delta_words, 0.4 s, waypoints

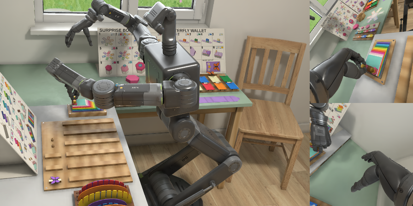R -309 806 1928, 0 100 0, -94 0 -33, 96, tips 15 -12 123, 21 106 124, 4 106 125, -13 107 122, -28 104 102. L -302 990 1702, 0 100 2, -46 2 -89, 4, tips 19 -37 124, 25 -59 126, 6 -52 123, -10 -43 56, -22 -42 51. Base. Camera 1060, 5 50 86, 99 -10 0

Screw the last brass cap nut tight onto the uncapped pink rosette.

R right 0 tipaway 0 L right 1 up 1 near 1 tipaway 0 open 1t500501500i500499500m501498501r500500501l500500500 B500500500
